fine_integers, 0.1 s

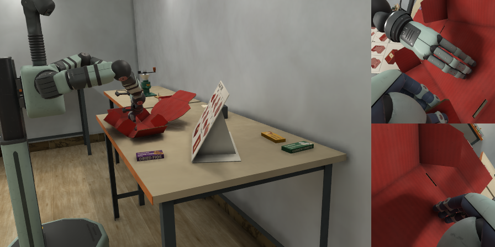R 480 26 13, 1 3 -100, -2 100 3, 81, tips 16 -10 103, 18 89 104, 2 90 106, -11 90 102. L 544 129 67, 13 -5 -99, 2 100 -5, 0, tips 10 -32 104, 16 -42 104, 1 -41 105, -10 -41 102. Base. Camera -33 -1718 470, 42 87 -25, 90 -44 -5
48000,2619,1295,-239,31329,538,8060,1560,-1032,10253,1757,8943,10403,241,9026,10559,-1067,9015,10208,54400,12927,6666,185,30138,-811,0,977,-3170,10405,1577,-4236,10408,148,-4139,10479,-1000,-4122,10199,0,0,0

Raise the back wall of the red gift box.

47880,2239,0,-94,31455,338,7256,1624,-602,10355,1764,8937,10406,118,8478,10640,-1061,9036,10202,52504,12779,5313,178,29936,-1021,14,1613,-5659,9311,1639,-3271,9947,397,-3360,10088,-956,-3815,10042,-9,-12,-1
